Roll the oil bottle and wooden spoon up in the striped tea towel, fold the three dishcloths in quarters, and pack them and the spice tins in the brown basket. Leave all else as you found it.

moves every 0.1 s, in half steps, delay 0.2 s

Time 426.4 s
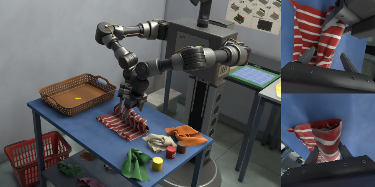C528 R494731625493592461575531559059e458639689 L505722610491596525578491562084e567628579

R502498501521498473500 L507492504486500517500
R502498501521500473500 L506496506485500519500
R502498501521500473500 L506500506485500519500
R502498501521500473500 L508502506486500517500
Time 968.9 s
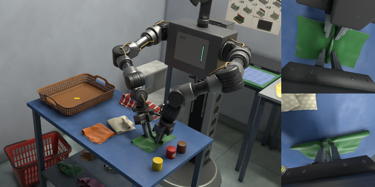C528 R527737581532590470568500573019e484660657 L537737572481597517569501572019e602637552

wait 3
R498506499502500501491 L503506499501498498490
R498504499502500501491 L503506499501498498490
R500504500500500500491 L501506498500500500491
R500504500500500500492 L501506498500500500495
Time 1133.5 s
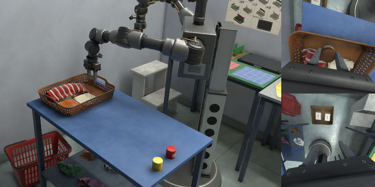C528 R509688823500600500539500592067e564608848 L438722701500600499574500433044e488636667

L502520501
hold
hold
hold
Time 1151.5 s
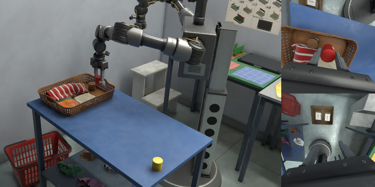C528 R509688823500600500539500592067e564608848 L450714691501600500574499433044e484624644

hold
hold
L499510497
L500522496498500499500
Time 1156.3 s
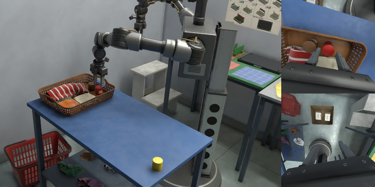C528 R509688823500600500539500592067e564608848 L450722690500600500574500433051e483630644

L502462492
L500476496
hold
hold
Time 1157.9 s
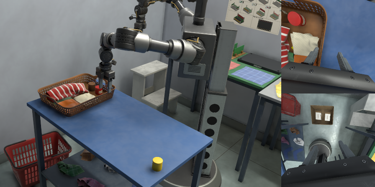C528 R509688823500600500539500592067e564608848 L463712651500600500573500432062e491619602

L528520418
L528520415
L530520414
L530518414
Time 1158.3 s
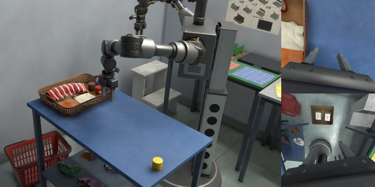C528 R509688823500600500539500592067e564608848 L469716633500600500573500431062e498622586

L529518416
L528520418
L528520418
L529518416e558514447
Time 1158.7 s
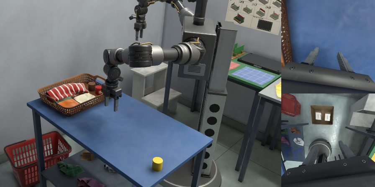C528 R509688823500600500539500592067e564608848 L475720615500600500573500431062e509626571

L536512417e564512448
L543506421e571514448
L546502423
L546500423
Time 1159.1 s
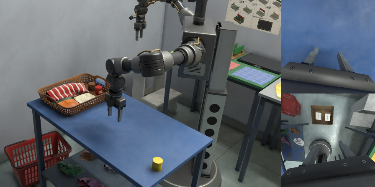C528 R509688823500600500539500592067e564608848 L482724597501600500573500431062e522629559

L547502421
L546502423
L547502421
L546502423
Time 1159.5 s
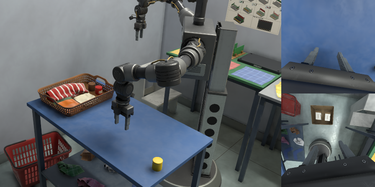C528 R509688823500600500539500592067e564608848 L492724580500600500573500431062e539634548

L541502431
L537502440
L531500446e549516490
Re500496500 L531498451e545500492
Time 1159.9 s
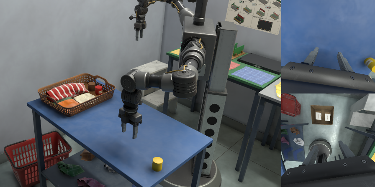C528 R509688823500600500539500592067e564608848 L502725564500600501573500431062e555642543

L533494456e540492492
Re501500498 L540492451e546490495
L544488444e553488494
L548490440e555486495
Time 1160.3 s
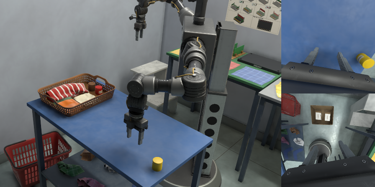C528 R509688823500600500539500592067e564608848 L509725553501600501573500431062e565643541

L549490438e553482499
L550490436e551478498
L554492438e549470501
L558496443e546462504
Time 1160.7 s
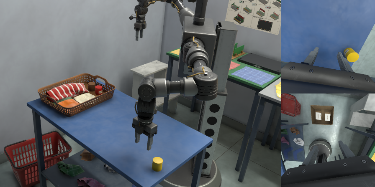C528 R509688823500600500539500592067e564608848 L519722540500600500573500431062e576640540

L559498445e545458506
L552498451e533462506
L531498471e518472505
L510498490e508488502
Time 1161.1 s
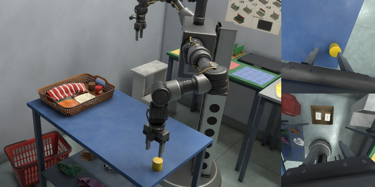C528 R509688823500600500539500592067e564608848 L531721528500600500573500431062e586633541

L500500500
hold
L500504500
L500516500
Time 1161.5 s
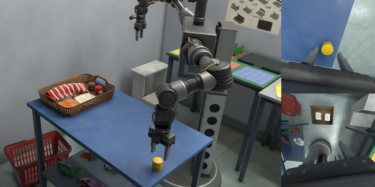C528 R509688823500600500539500592067e564608848 L535721524500600500573500431062e588629542

L498528499
L498534499
L498534499499500502500
L498532499
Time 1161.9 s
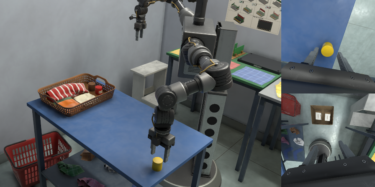C528 R509688823500600500539500592067e564608848 L535724524501600500573500431062e587630541

L500528500
L500518500
hold
hold
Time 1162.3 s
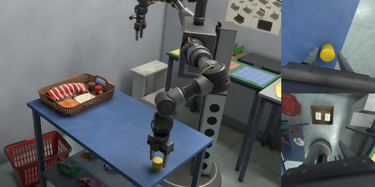C528 R509688823500600500539500592067e564608848 L534731523500600500573500431062e585632541

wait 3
L500498500
hold
hold
L500500500500500500494
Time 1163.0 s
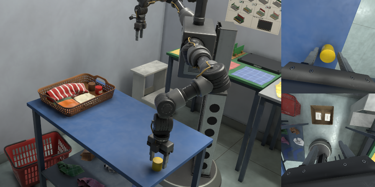C528 R509688823500600500539500592067e564608848 L534732523500600500573500431062e585632541

hold
hold
L500500500500500500494
hold
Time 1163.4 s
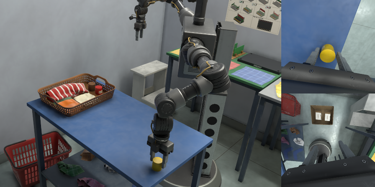C528 R509688823500600500539500592067e564608848 L534732523500600500573500431056e585632541

L500500500500500500494
hold
L500500500500500500494
hold
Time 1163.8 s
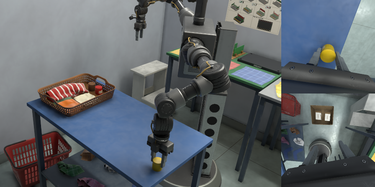C528 R509688823500600500539500592067e564608848 L534732523500600500573500431045e585632541

L500500500500500500494
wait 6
L497476505
L490456510
L473466533
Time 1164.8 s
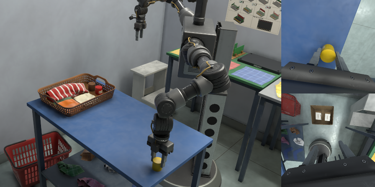C528 R509688823500600500539500592067e564608848 L534731524500600500573500431044e585632541

L453486554
L443496565501500498500
L443498565
L442500566
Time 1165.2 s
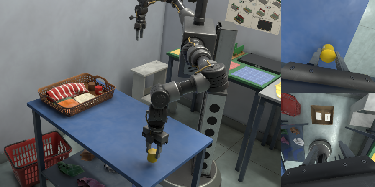C528 R510688823500600500539500592067e564608848 L527725532500600500573500431044e583632541

L443498565
L443498567
L443498567
L450498568
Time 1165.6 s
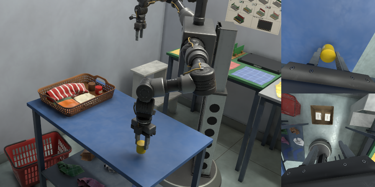C528 R509688823500600500539500592067e564608847 L514725546500600500573500432044e572636541

L458498566
L464498567
L464498567
Re502500501 L467498557e450508512
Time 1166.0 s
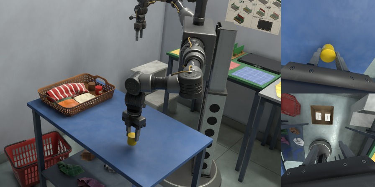C528 R509688823500600500539500592067e564608847 L504725560500600500573500432044e560641542

L472496548e458500511
L472496548e458496511
L470498556e448496517
L464498562e440496522
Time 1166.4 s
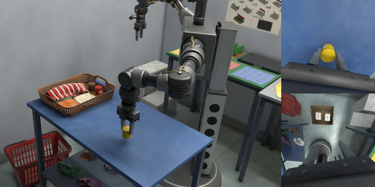C528 R509688823500600500539500592067e564608848 L497724572500600500573500432044e550643544

L461498568e433496528
L462496570e436488531
L467484573e435474536
L472472578e436460538
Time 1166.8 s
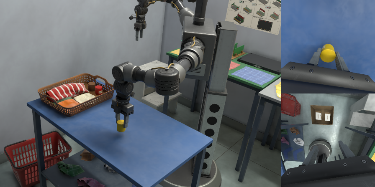C528 R509688823500600500539500592067e564608848 L490724586500600500573500431044e537643549

L474466582e436446543
L475464580e436444552
L473464581e437438557
L473468581e444432563
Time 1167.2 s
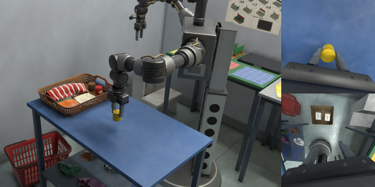C528 R509688823500600500539500592067e564608847 L483718603500600500573500431044e522635558

L474466579e448448563
L474466582e451464562
L474472586e451474567
L474480591502498501500e451480574
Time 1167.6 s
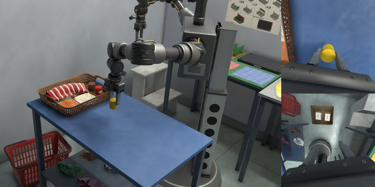C528 R509688823500600500539500592067e564608848 L478711620500600500573500432044e510622571

L475484593
L475484593
L476484591500498500500
L477486590e467474587
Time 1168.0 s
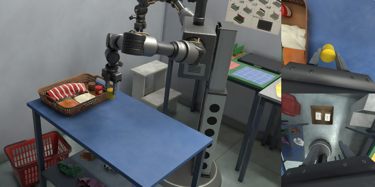C528 R509688823500600500539500592067e564608847 L472707640500600500573500432044e499617587

L478494583e474470586
L477500576
L477506572
L478508570
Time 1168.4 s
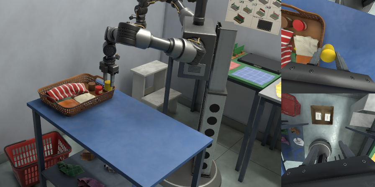C528 R509688823500600500539500592067e564608847 L467705659500600500574500433044e492612605

L478508570
L481510569
L488532552
L493550530
